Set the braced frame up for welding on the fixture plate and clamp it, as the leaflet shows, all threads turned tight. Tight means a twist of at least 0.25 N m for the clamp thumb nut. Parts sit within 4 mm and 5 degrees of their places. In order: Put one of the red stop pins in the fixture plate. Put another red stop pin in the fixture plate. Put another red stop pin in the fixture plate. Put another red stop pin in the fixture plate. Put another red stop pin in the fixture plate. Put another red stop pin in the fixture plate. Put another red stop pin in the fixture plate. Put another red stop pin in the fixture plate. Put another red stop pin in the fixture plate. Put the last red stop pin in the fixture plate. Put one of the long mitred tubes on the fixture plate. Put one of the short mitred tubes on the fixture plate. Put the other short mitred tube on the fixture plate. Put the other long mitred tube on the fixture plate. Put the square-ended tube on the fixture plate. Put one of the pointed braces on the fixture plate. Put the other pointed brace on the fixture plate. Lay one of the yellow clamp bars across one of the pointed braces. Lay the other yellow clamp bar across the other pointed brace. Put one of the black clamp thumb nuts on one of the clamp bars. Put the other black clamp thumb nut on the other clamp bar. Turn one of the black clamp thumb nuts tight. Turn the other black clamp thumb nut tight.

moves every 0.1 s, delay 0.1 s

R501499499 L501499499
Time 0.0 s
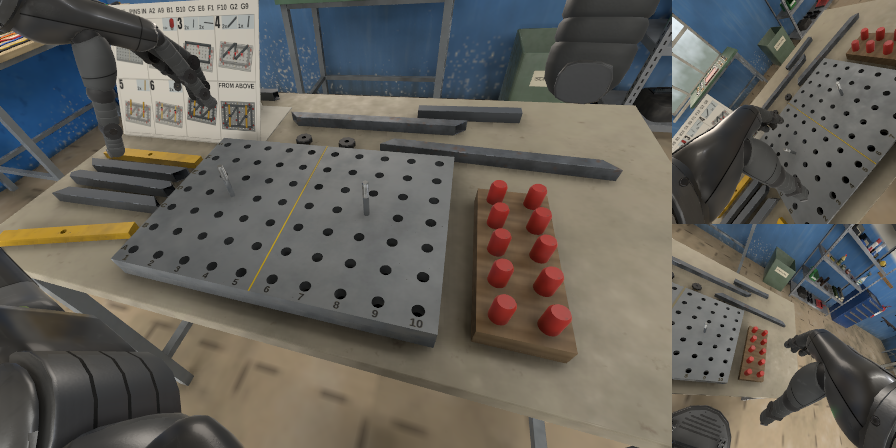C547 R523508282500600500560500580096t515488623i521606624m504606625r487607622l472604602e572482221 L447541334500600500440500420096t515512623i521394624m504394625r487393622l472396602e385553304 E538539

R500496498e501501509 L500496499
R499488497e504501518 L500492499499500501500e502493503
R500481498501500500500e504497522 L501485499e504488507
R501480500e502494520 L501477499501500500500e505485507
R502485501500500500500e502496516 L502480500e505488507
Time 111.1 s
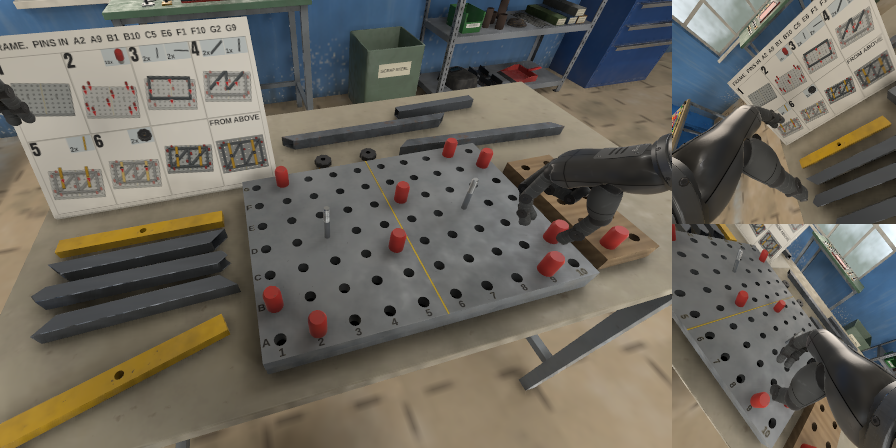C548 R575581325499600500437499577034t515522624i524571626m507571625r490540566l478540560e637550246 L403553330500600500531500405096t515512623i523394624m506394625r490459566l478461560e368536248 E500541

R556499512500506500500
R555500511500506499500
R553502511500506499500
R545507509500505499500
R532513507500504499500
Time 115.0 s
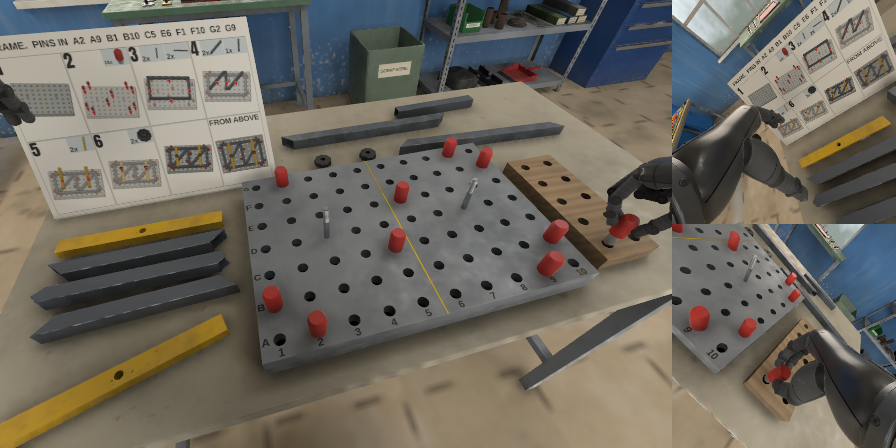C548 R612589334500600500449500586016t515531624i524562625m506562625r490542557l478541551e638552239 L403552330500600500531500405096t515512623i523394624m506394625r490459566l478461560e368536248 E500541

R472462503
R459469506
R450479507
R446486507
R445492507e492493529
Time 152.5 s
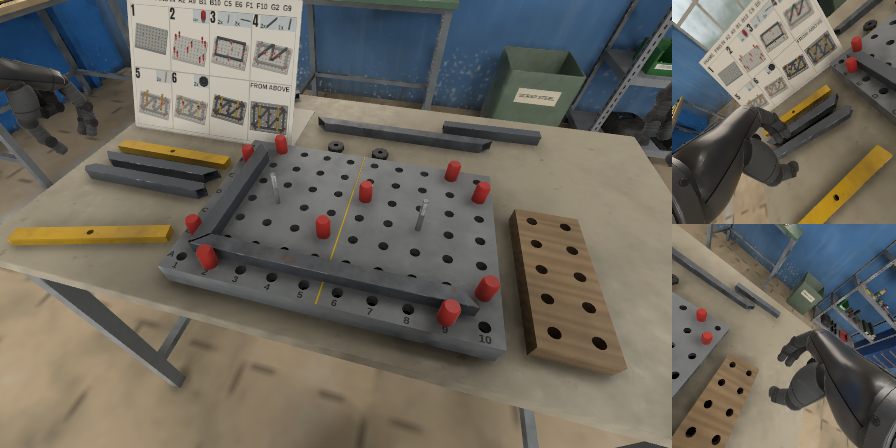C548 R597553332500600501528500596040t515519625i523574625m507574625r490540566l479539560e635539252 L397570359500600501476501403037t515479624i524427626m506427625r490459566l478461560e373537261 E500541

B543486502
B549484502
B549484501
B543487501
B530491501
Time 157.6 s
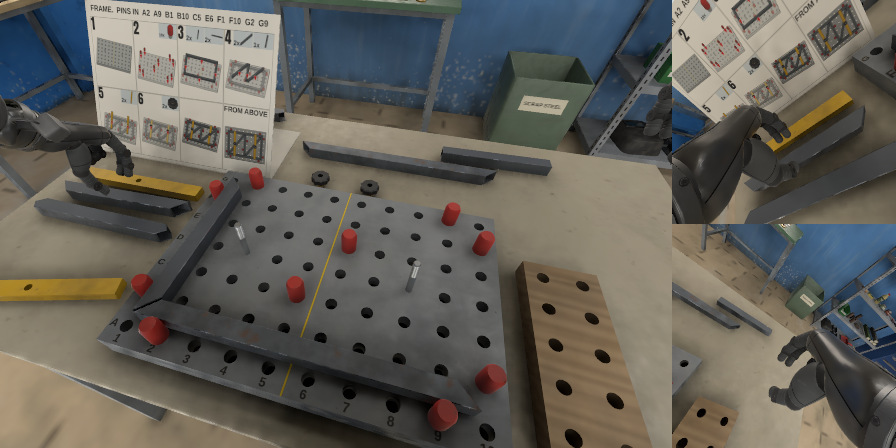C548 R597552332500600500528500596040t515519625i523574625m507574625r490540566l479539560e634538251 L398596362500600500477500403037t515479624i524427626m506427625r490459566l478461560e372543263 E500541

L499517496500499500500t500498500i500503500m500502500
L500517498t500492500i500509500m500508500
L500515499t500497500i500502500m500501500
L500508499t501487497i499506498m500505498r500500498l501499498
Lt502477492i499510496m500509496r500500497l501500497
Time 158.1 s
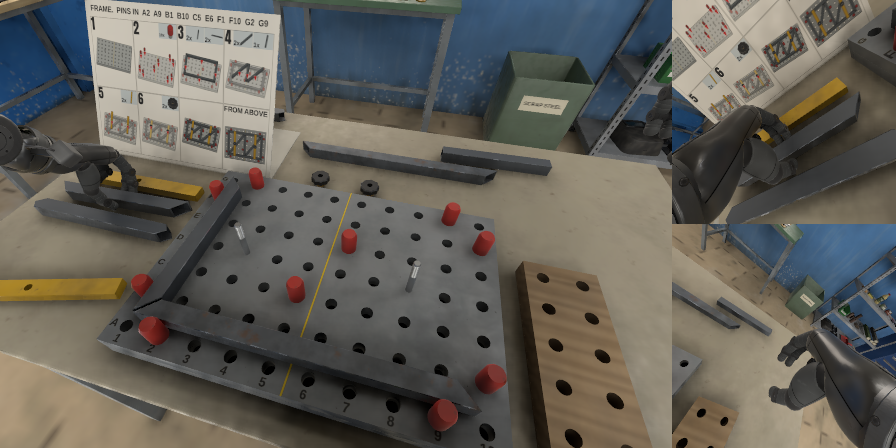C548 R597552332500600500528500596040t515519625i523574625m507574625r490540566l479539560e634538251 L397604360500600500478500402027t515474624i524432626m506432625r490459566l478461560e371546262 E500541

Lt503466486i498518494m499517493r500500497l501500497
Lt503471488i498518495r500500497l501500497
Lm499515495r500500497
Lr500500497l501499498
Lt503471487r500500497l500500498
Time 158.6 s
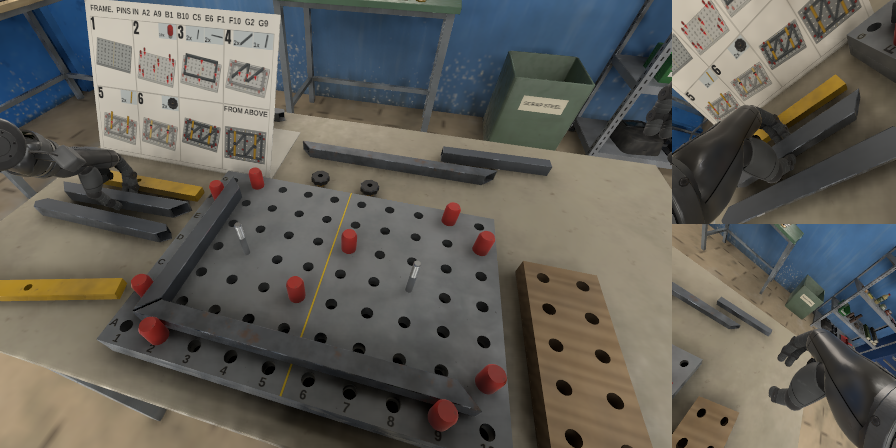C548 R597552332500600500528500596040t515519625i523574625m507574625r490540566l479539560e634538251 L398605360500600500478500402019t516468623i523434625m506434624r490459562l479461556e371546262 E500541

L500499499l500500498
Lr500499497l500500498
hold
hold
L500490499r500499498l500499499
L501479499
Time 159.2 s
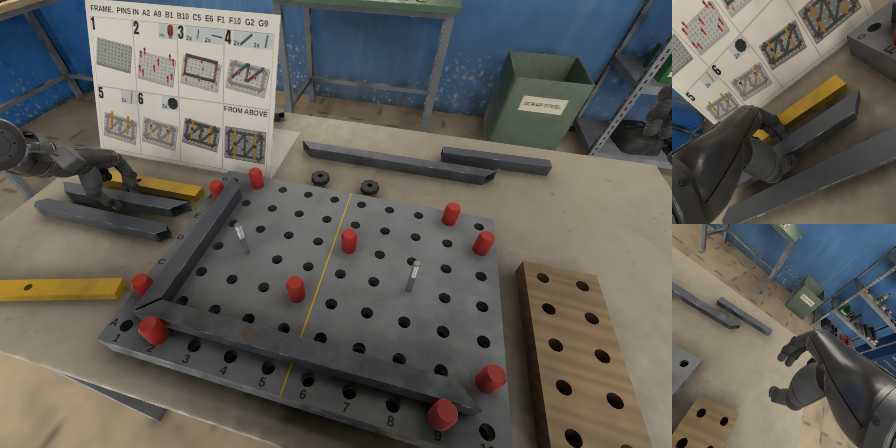C548 R597552332500600500528500596040t515519625i523574625m507574625r490540566l479539560e634538251 L397605360500600500478500402019t516468623i523434625m506434624r490459558l479460552e371546262 E500541

L505465498500501500500e500489497
L511456495500503500500e501486499
L522452491500507500500i498517494r499499499l500499499e500485498
L532456487500510500500e502488499
L541464484500513500500e502489500
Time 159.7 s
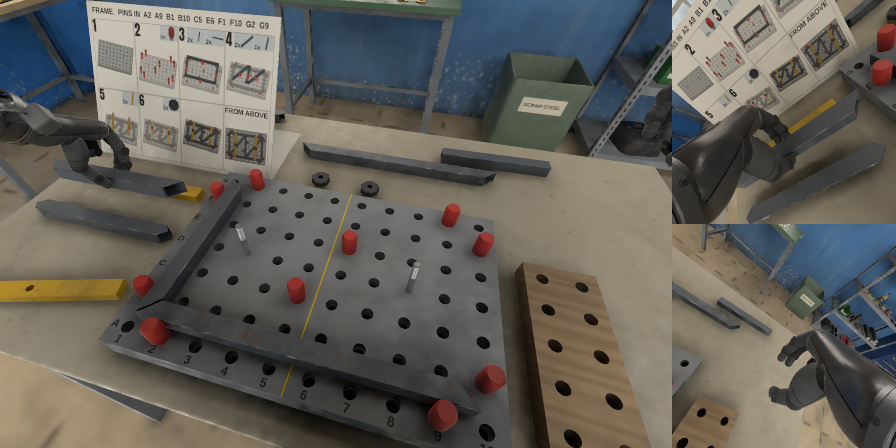C548 R597553332500600500528500596040t515519625i523574625m507574625r490540566l479539560e635539251 L404588358500600500472500404019t516468623i523434625m506434625r490458556l478459551e372542261 E500541

L546472482500515500500e503490502
L549478480500516500500
L550483479500516500500
L551487479500516500500
L552490479500516500500
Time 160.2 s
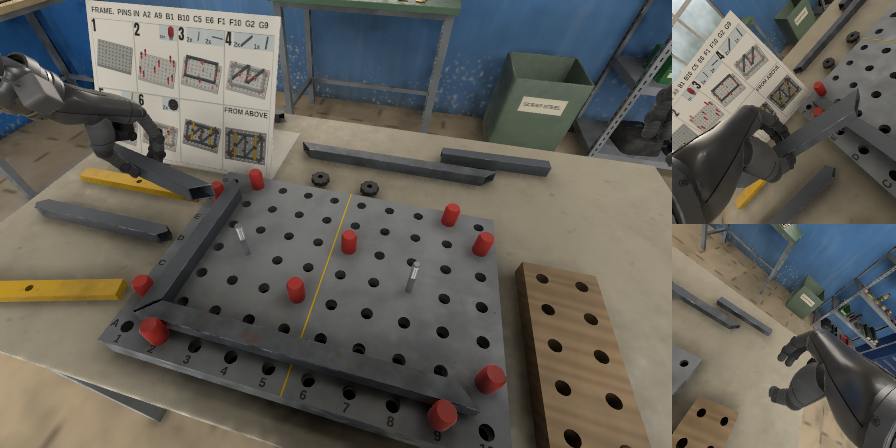C548 R597553332500600500528500596040t515519625i523574625m507574625r490540566l479539560e634538251 L427576349500600500448500415019t516468623i523434625m506434625r489457556l478458551e373537263 E500541

L553493478500517500500e509492513
L553495478500517499500e511491515
L552497478500517499500e514491518
L552498478499517499500e515491519
L552498478500517500500
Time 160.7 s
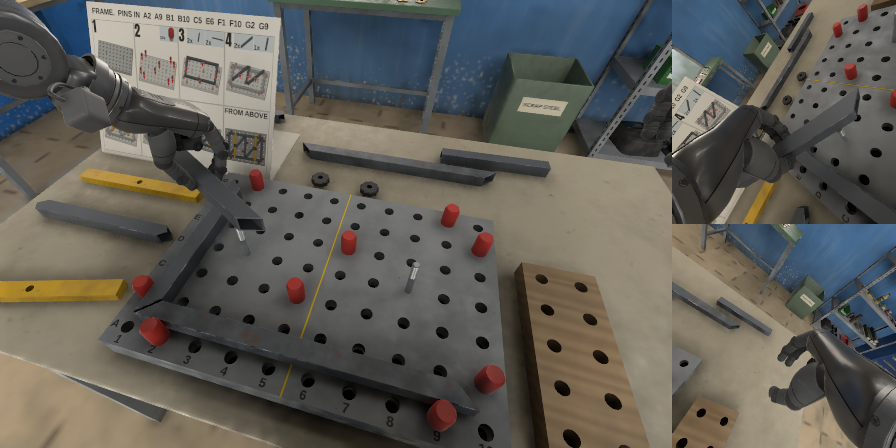C548 R597553332500600500528500596040t515519625i523574625m507574625r490540566l479539560e634538252 L454575339500600500425500433019t516468623i523434625m506434625r489457556l478458551e378534270 E500541

L551497479500516500500
L552498478500516500500
L552498479500517499500e527493526
L551498479500517499500e528493525
L552498478500517499500e530494525
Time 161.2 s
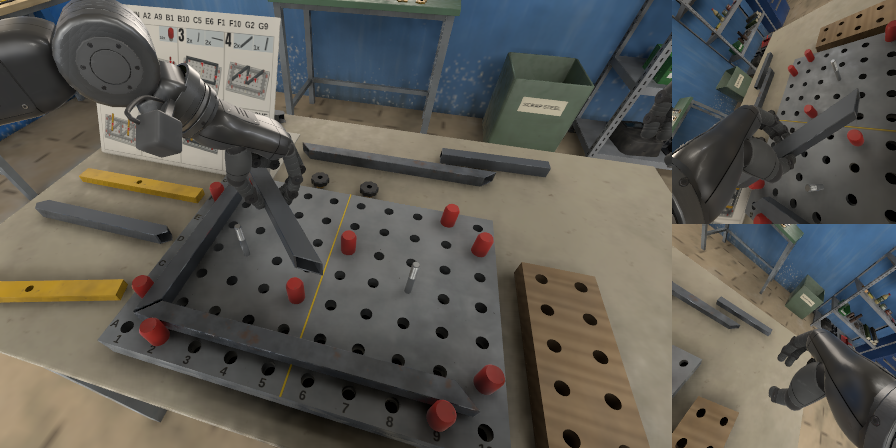C548 R597553332500600500528500596040t515519625i523574625m507574625r490540566l479539560e634538251 L481575329500600500409500458019t516468623i523434625m506434625r489457556l478458551e388530282 E500541

L552497478500516499500e534494525
L551497478500516499500e537497525
L551498479500516500500e540497524
L551498478500517500500e543499523
L551498479500517499500e544499520
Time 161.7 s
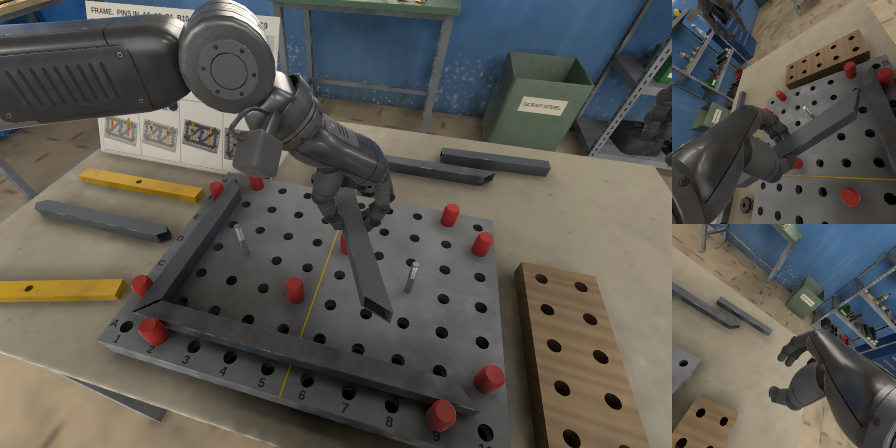C548 R597553332500600500528500596040t515519625i523574625m507574625r490540566l479539560e634539251 L508575318499600499401499486019t516468623i523434625m506434625r489457556l478458551e406527295 E500541

L550498479500516499500
L549500479501516499500
L546503480501515499500t503472488m500515493
L541509482500514499500e543508510
L536514484500512500500e540511508
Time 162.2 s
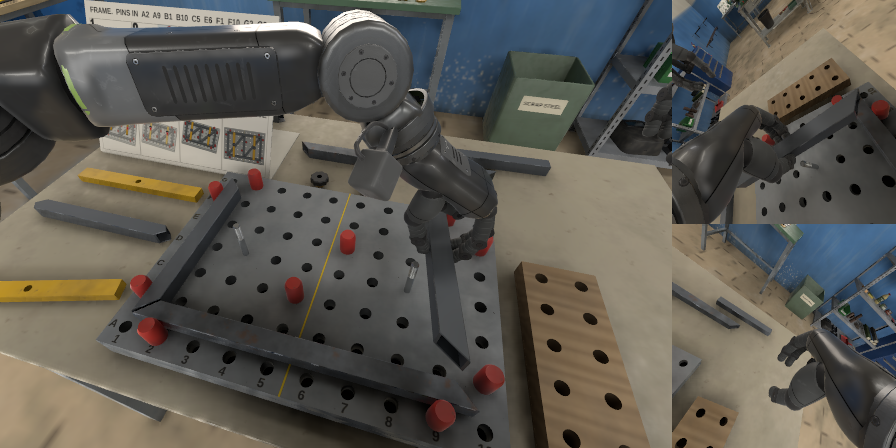C548 R597553332499600500528500596040t515519625i523574625m507574625r490540566l479539560e634538251 L533576309500600500401500514019t516468623i523434625m506434624r489457556l478458551e430529304 E500541

L525519488500508500500e530513506
L514519493500505499500e516513504
L505512497e508507502
hold
hold
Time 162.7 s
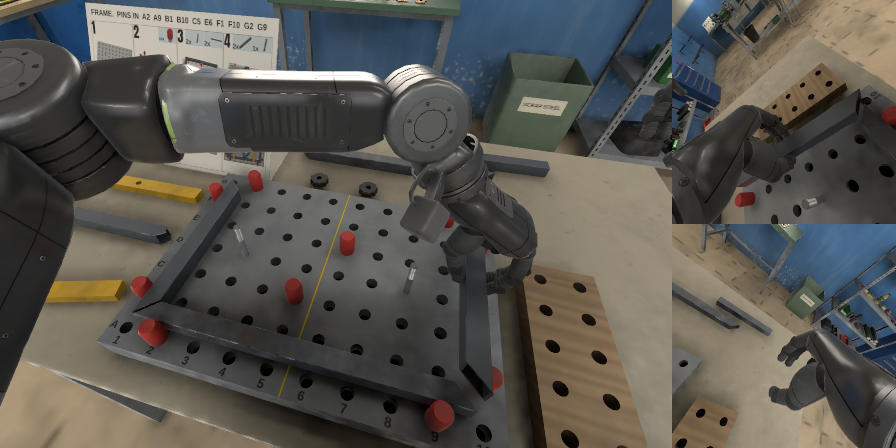C548 R596553332499600500528500596040t515519625i523574625m507574625r490540566l479539560e634538252 L543585305500600500403500525019t516468623i523434625m507434624r489457556l478458551e442534307 E500541

hold
hold
L498500498501500500500
L498503497502500500500
L498505497
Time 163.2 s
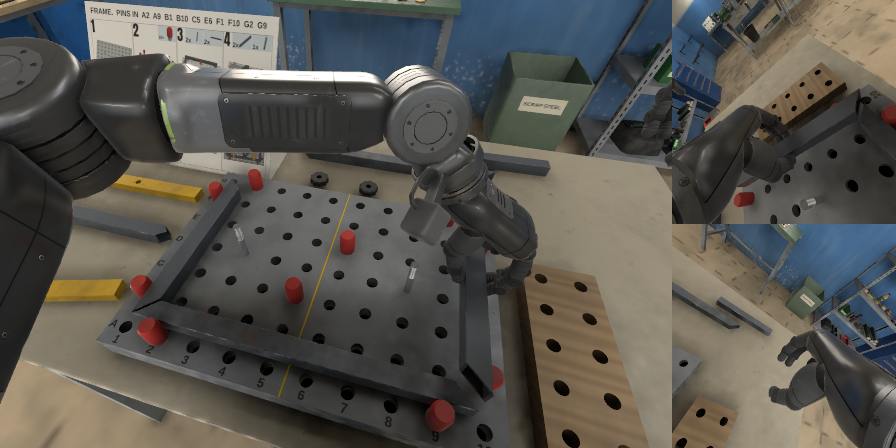C548 R597553332499600500528500596040t515519625i523574625m507574625r490540566l479539560e634538252 L542585305500600500403500525019t516468623i523434625m507434624r489457556l478458551e442534307 E500541

L499505498
L501506499
L502507498
L502510498
L500512498
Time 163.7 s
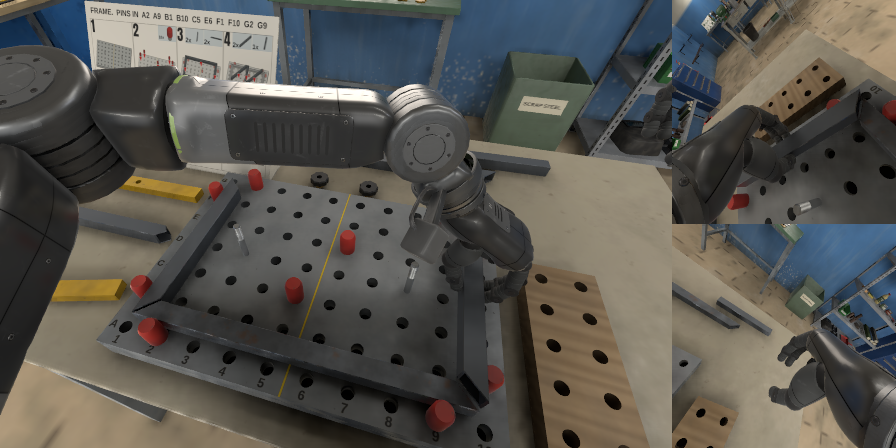C548 R597553332499600500528500596040t515519625i523574625m507574625r490540566l479539560e634538251 L543589304500600501403500525019t516468623i523434625m507434624r489457556l478458551e443535307 E500541

L499512499
L499509499
L499507499
L499504499
L499501499
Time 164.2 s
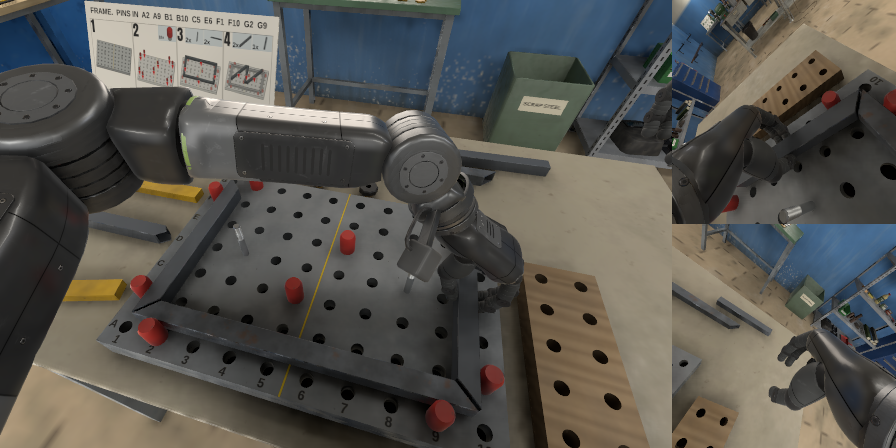C548 R597553332499600500528500596040t515519625i523574625m507574625r490540566l479539560e634538251 L543595304500600501403500525019t516468623i523434625m507434624r489457556l478458551e443539308 E500541

hold
hold
Rt500501500 L499499499t502478492i499513496m499512495
Ri500499500m500499500 Lt501492498i500504499m500504499
Lt500501500i500499500m500499500
Lt500501500i499498500
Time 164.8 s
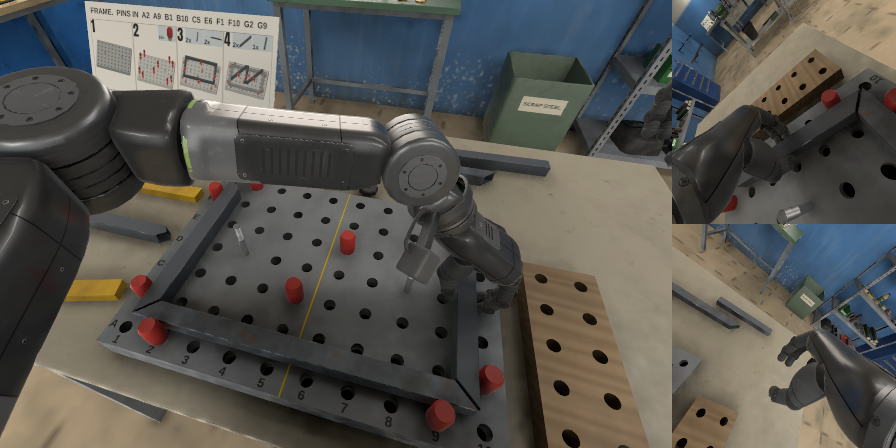C548 R597553332499600500528500596039t515520625i523574625m507574625r490540566l479539560e634538252 L543596304500600501403500525020t516469623i524434625m507434624r489457556l478458551e443539308 E500541

Lt500501500i499498500m500498500
Lt500501500i500498500m500498500
Lt500503500i500497500m500496500
Lt500504500i500498500m500497500
Lt500504500m500499500r500501502l500501501
Lt500504500r500501504l500501504
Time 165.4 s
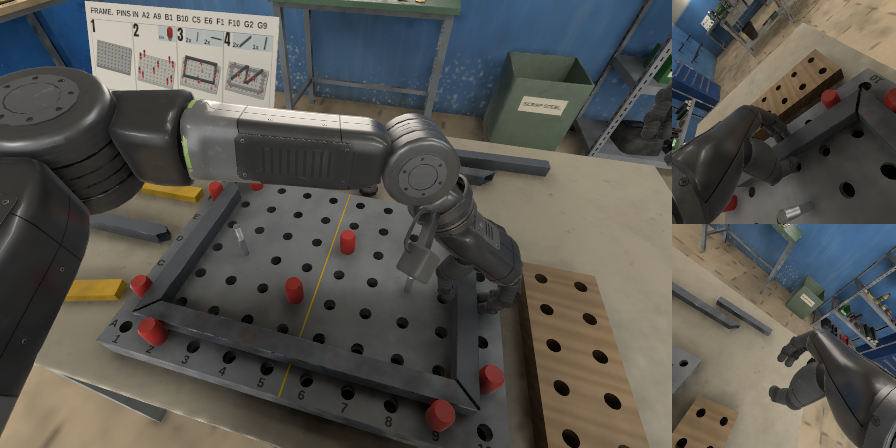C548 R597553332499600500528500596038t515520625i523573625m507573625r490540566l479539560e634538252 L543596304500600501403500525029t516473624i523430625m507429625r489457556l478458551e443539308 E500541

Li501500500l501502506
Li501499500r500501506l501500504
Lm499499500r500500504l500500502
Lt499501501r500500503l500500502
Lr500500502
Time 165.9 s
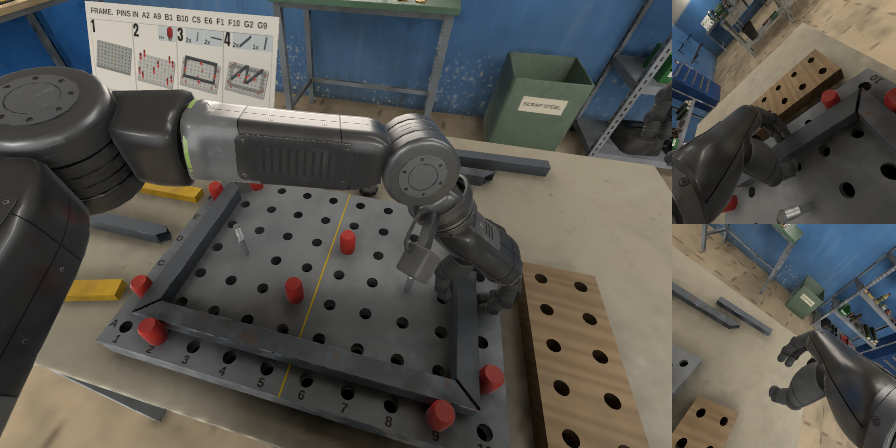C548 R597553332499600500528500596038t515520625i523573625m507573625r490540566l479539560e634538252 L543596304500600501403500525033t516477624i524429625m507429625r490459562l478460556e443539308 E500541

Lr500500502
R498499500 L499497499l501500501
R492502506 L499490499r500500501l501500501
R484505513 L499480499r500501501e501489498
R473509522 L498469499l500501501e500484497
R465512529500499500500 L496461500500499500500r500501501e496479495
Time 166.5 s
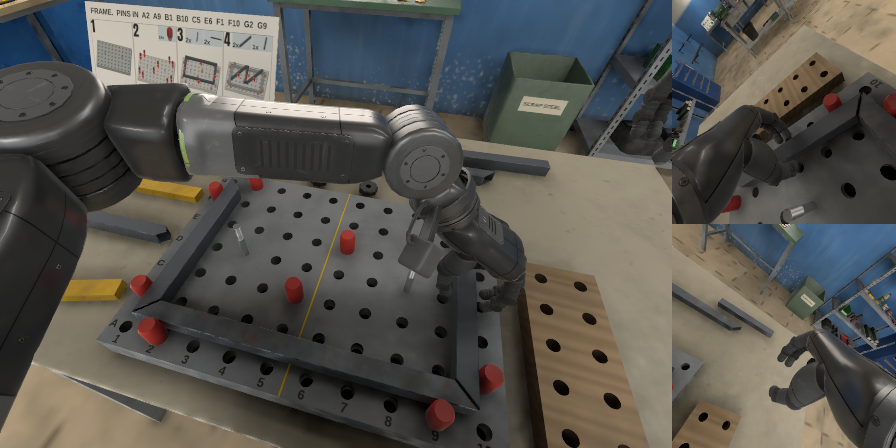C548 R594554335499600500528500596038t515520625i523573625m507573625r490540566l479539560e632537254 L543592304500600501403500525034t515478625i524429625m506428625r490459565l479460558e443538308 E500541

R461514533 L491453501500496500500e492477494
R461514534 L485449502500494500500e485472491
R461515534 L476450502500491500500e477472489
R461512534 L470452504500487500500e471471486
R460515534501499500500 L462459506500484500500e465475484
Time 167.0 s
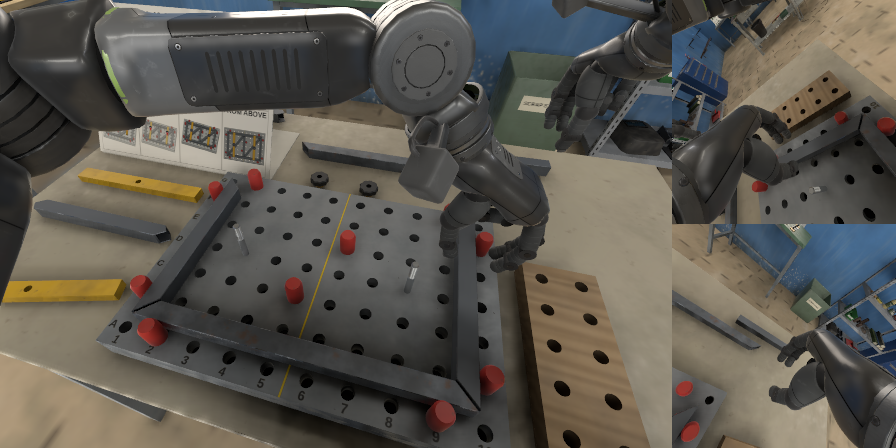C548 R576562351500600500527500596038t515520625i523573625m507573625r490540566l479539560e623532272 L538570305500600502402500518034t515478625i524429625m506428625r490460566l478461559e437525304 E500541

R460514534 L458465507500482500500t500503500i500497500m500497501e461477481
R461514534 L456472508500481500500e459481479
R462514533 L455478507499481500500e460484477
R463516532500499500500 L454483508499481500500
R464516531 L455486508500481500500
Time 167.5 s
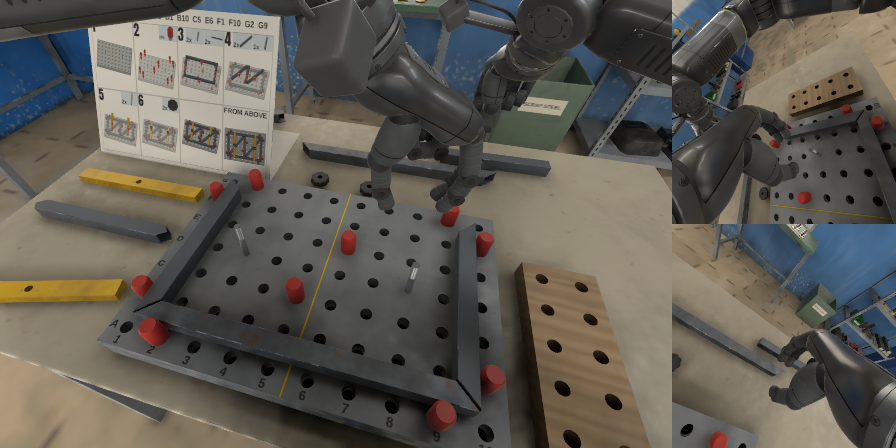C548 R556570369500600500526500596038t515520625i523573625m507573625r490540566l479539560e606531290 L517553309500600501401500486039t515480625i524426625m506426626r490460566l478461559e417514293 E500541

R466518530 L455489508500480501500
R468518528 L455491508500481501500
R470521526 L455493508500481500500e467498473
R473524523 L455495507500481500500
R477527520501499499500 L455496507500480500500
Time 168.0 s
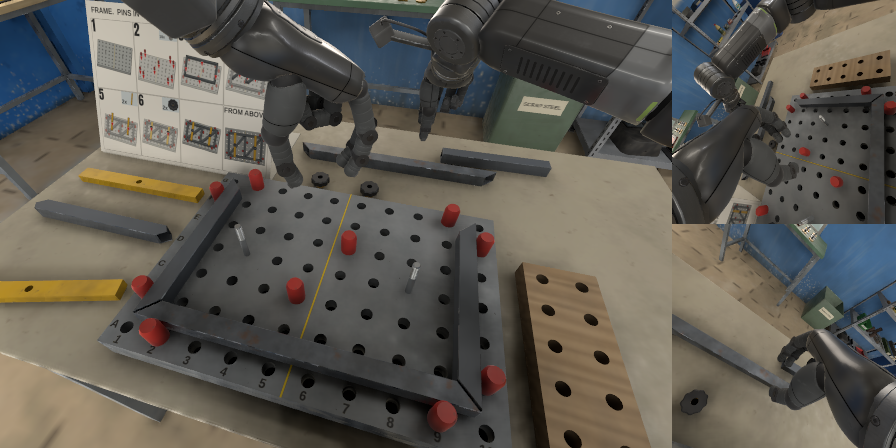C548 R539580384500600499526501597038t515520625i523573625m507573625r490540566l479539560e588536302 L495548313500600501411500454040t515481625i524426625m506426626r490460566l478461559e399512281 E500541

R482528516e476515510 L456498508500481501500
R489528511e483513507 L456499508500480501500
R495524505e492512504 L456499508500481501500
R499514501e497507502 L457498507500481500500
R500505499 L456499508500480500500
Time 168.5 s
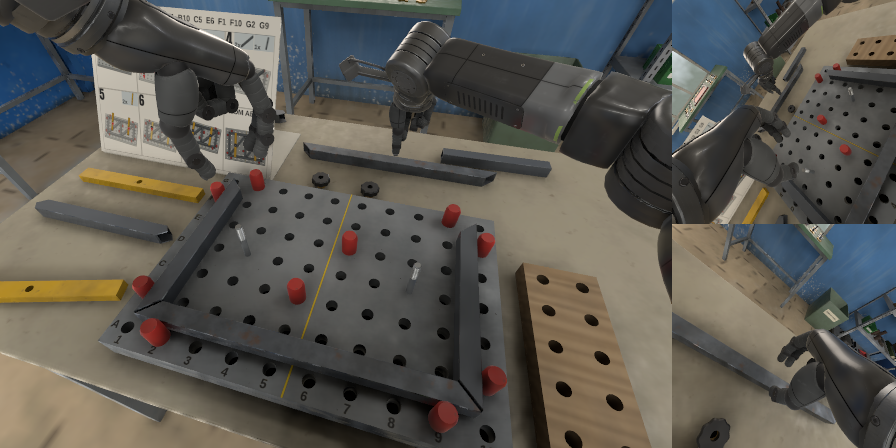C548 R531594391501600500525500597038t515520625i523573625m507573625r490540566l479539560e578543307 L472548317500600501432500426040t515481625i524426625m506426626r490460566l478461559e385515267 E500541

L456498508500480501500
L456499508500481501500e485509481
L457499508500481501500e486509481
L456499508500481500500e488509482
L457499508500480500500
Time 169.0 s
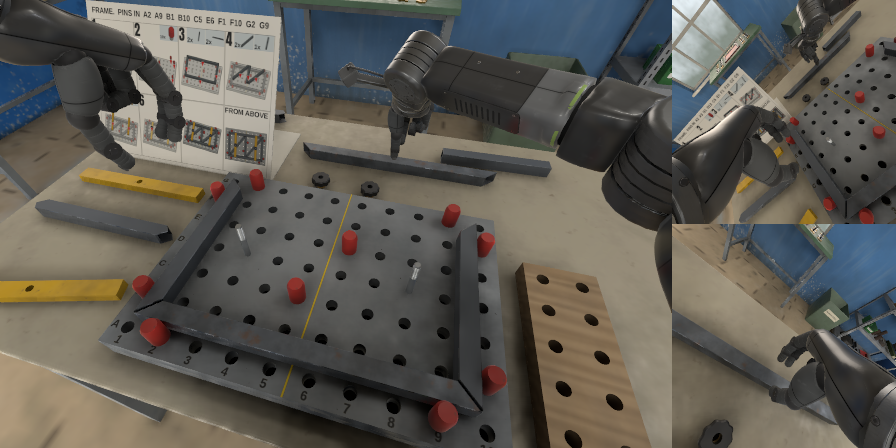C548 R531595391501600500525500597038t515520625i523573625m507573625r490540566l479539560e577543307 L449548322500600500461500408040t515481625i524426625m506426626r490460566l478461559e376521257 E500541

L457498508500480501500
L457499508500481501500
L457498508500481501500
L456498508500481501500
L457499508501481501500
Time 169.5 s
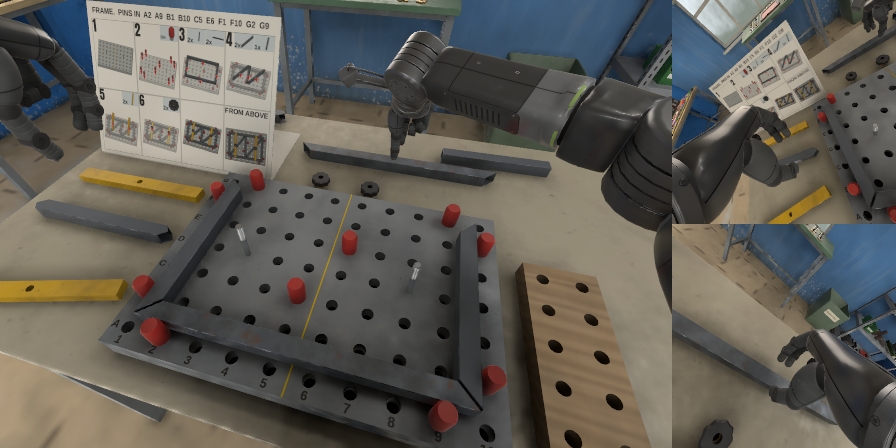C548 R531596391500600500525500597038t515520625i523573625m507573625r490540566l479539560e577543307 L426548326501600500495500400040t515481625i524426625m506426626r490460566l478461559e371527250 E500541

L457501508501481500500e496506492
L459504507500481500500
L469509505500485501500
L480514503500491501500
L491510501500496501500
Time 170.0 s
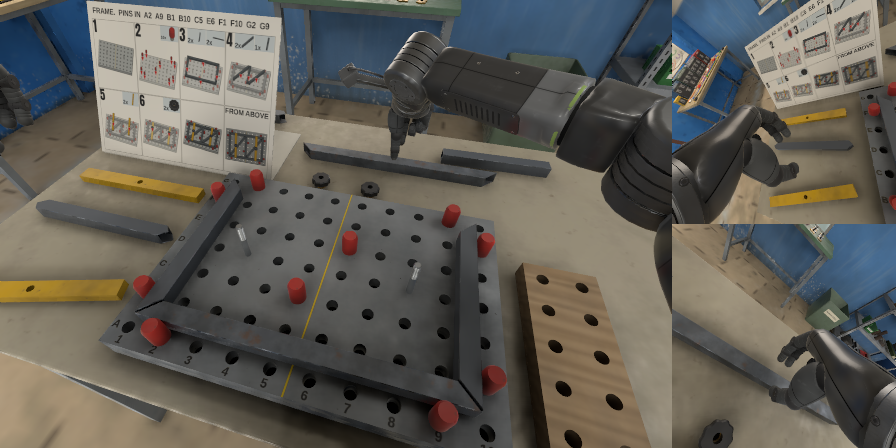C548 R531596392500600500525500597038t515520625i523573625m507573625r490540566l479539560e578543307 L405550330501600500527500404040t515481625i524426625m506426626r490460566l478461559e369531246 E500541

L498503500
hold
hold
hold
hold
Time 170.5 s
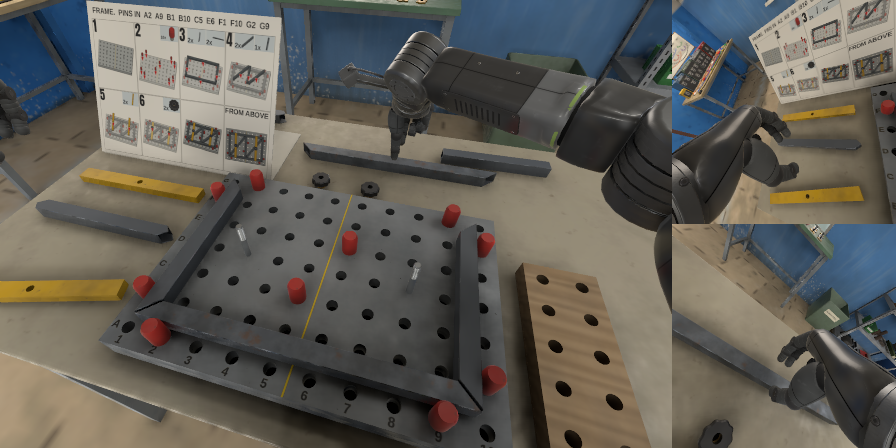C548 R531596391500600500525500597038t515520625i523573625m507573625r490540566l479539560e578543307 L403553331500600500530500405040t515481625i524426625m506426626r490460566l478461559e369533246 E500541

L502498499
L503498499
hold
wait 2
R501510499500500501500
R502520498t500504500i500498500m500498500
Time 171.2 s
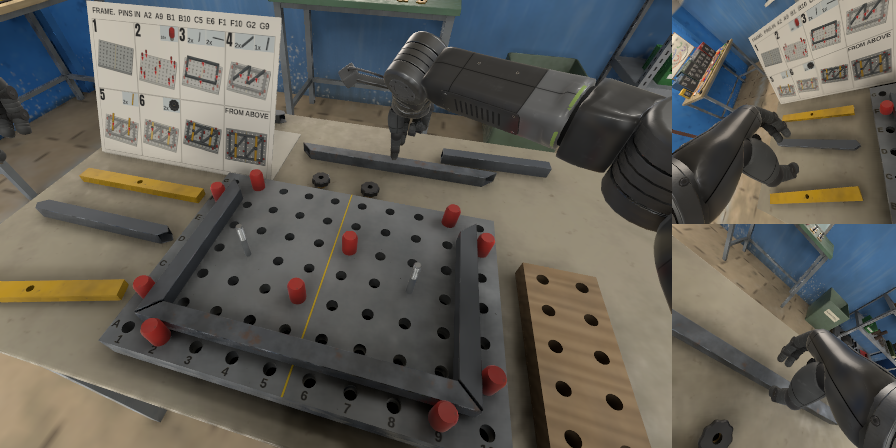C548 R531596391500600500525500597038t515520625i523573625m507573625r490540566l479539560e578543307 L403553331500600500530500405040t515481625i524426625m506426626r490460566l478461559e369532246 E500541

R503526498t500509500i500492500m500492500
R502521499t500504499i500499500m500499500
R501513499t501515496i500493498m500493498r500500498l500501498
Rt500504500i500496500m500497500r500500501l501500500
R501499499t500497501i500497501r500500501
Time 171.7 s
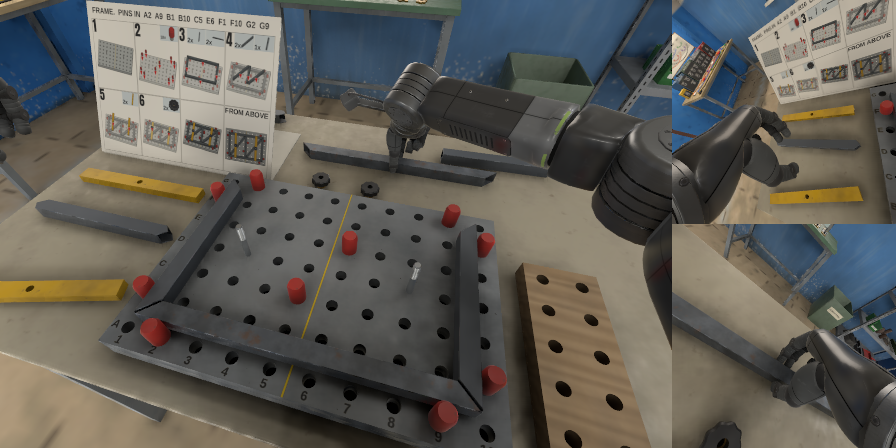C548 R531606391500600500525500597026t515528624i523569625m507569625r490540565l478539560e578549308 L403553331500600500530500405040t515481625i524426625m506426626r490460566l478461559e369532246 E500541

Rt500502499i500499500m500499500r500500501
Rt502518494i499493498m499493497r500500498l500500498
Rt503531488i498487495m499487494r500500497
Rt503531487i498485495m499485494r500500497l501500497
Rt504532486i498483494m499483493r500500497l501500497
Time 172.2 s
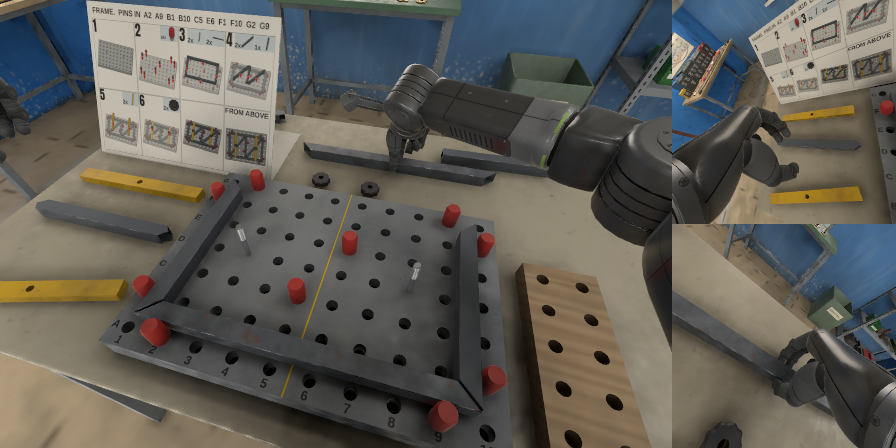C548 R531606391500600500525500597020t515531623i523566625m506566624r490540564l479539558e578549308 L403553331500600500530500405040t515481625i524426625m506426626r490460566l478461559e369532246 E500541

Rr500500497
Rr500500497l500500497
Rr500500497
hold
Rr500501497l500501498
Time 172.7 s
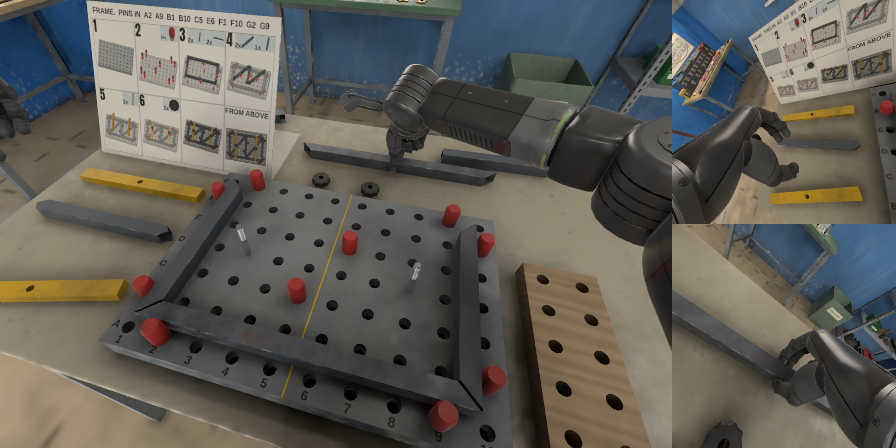C548 R531606391500600500524500597019t515532623i523565625m505565624r491540559l479539554e578549308 L403553331500600500530500405040t515481625i524426625m506426626r490460566l478461559e369532246 E500541

hold
hold
R503499499
Rt503532486r499501499l500501499
hold
hold
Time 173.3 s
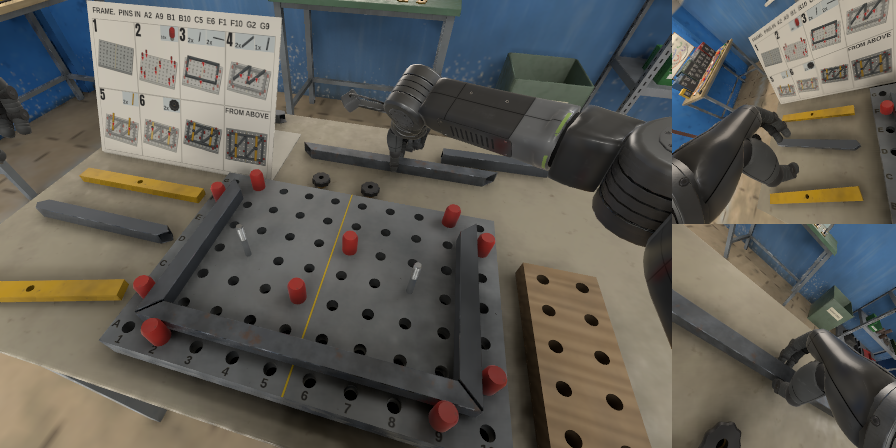C548 R532606391500600500525500597019t515532623i523565625m505565624r490541557l479540552e579549307 L403553331500600500530500405040t515481625i524426625m506426626r490460566l478461559e369532246 E500541

R501488499r500502499l500501499
R501476499
R500460500
R500449498e498476498
R499442496e497473497
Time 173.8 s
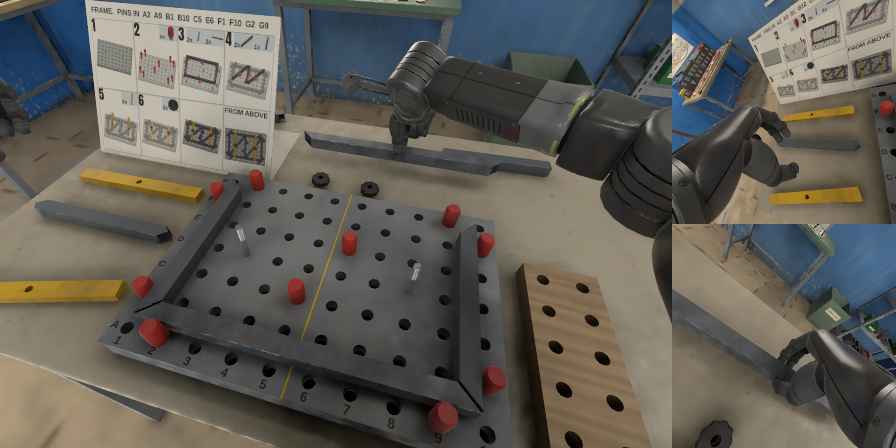C548 R532596391500600500525500597019t515532624i523566625m505565625r490543556l478542551e579546307 L403553331500600500530500405040t515481625i524426625m506426626r490460566l478461559e369532245 E500541

R499439495e495471496
R498438494e493471495
R497439492e492472494
R495439489e490473495
R493441486e489473493
